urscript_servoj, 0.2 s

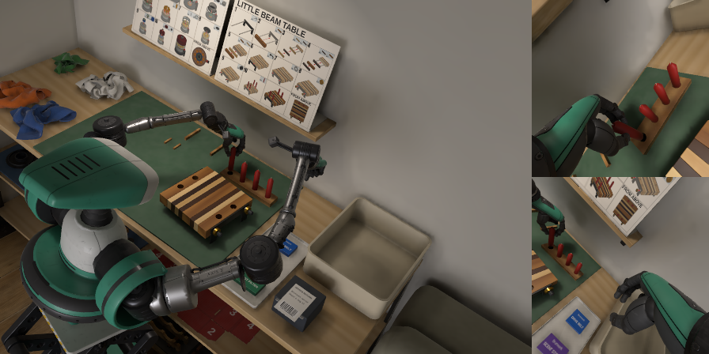R joints 121 32 -90 65 96 -72 10, 658 -134 1139, 0 0 -100, 90 43 0, 26, tips 15 26 125, 24 68 126, 7 67 125, -10 40 66, -21 39 60. L joints 91 40 -73 66 70 -62 16, 705 244 951, 0 0 -100, -98 18 0, 13, tips 15 -31 124, 24 -60 125, 6 -59 125, -10 -41 57, -22 -41 51. Torso joints 216. Base. Camera -320 -886 2232, 55 50 -67, 76 -64 14
servoj([2.1048, 0.5514, -1.5677, 1.1385, 1.6708, -1.2506, 0.1825]) # right
rq_move(186) # right
set_thumb([0.015, 0.026, 0.125]) # right
set_index([0.024, 0.068, 0.126]) # right
set_middle([0.007, 0.067, 0.125]) # right
set_ring([-0.010, 0.040, 0.066]) # right
set_little([-0.021, 0.039, 0.060]) # right
servoj([1.5883, 0.6999, -1.2771, 1.1603, 1.2192, -1.0832, 0.2800]) # left
rq_move(220) # left
set_thumb([0.015, -0.031, 0.124]) # left
set_index([0.024, -0.060, 0.125]) # left
set_middle([0.006, -0.059, 0.125]) # left
set_ring([-0.010, -0.041, 0.057]) # left
set_little([-0.022, -0.041, 0.051]) # left
set_torso([0.216])
set_base([0.000, 0.000, 0.0000])

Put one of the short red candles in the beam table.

rq_move(185) # right
set_middle([0.007, 0.068, 0.125]) # right
set_ring([-0.010, 0.040, 0.065]) # right
servoj([1.5882, 0.7011, -1.2765, 1.1622, 1.2191, -1.0843, 0.2809]) # left
rq_move(255) # left
set_thumb([0.016, -0.043, 0.120]) # left
set_index([0.023, -0.055, 0.123]) # left
set_middle([0.006, -0.052, 0.122]) # left
set_ring([-0.011, -0.042, 0.057]) # left
set_little([-0.021, -0.041, 0.051]) # left
set_base([0.000, 0.000, -0.0001])
